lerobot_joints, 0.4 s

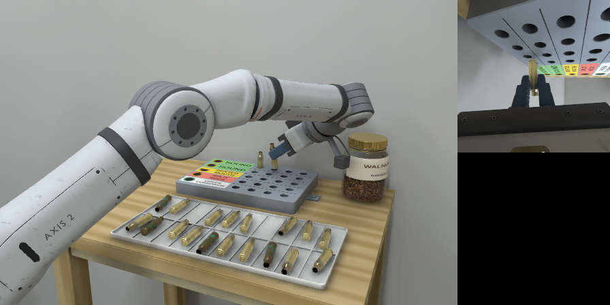R joints -8 52 47 53 89 69, 721 273 76, -19 78 -59, -93 -33 -14, 12. Torso joints 404. Camera 208 -501 355, 43 86 -29, 89 -45 0
{"j1.pos": -8.0, "j2.pos": 51.8, "j3.pos": 47.1, "j4.pos": 53.3, "j5.pos": 89.2, "j6.pos": 69.3, "grip.pos": 11, "t1.pos": 403.9}

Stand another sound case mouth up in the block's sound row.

{"j1.pos": -7.5, "j2.pos": 52.4, "j3.pos": 50.3, "j4.pos": 60.1, "j5.pos": 85.8, "j6.pos": 77.3, "grip.pos": 9, "t1.pos": 404.0}
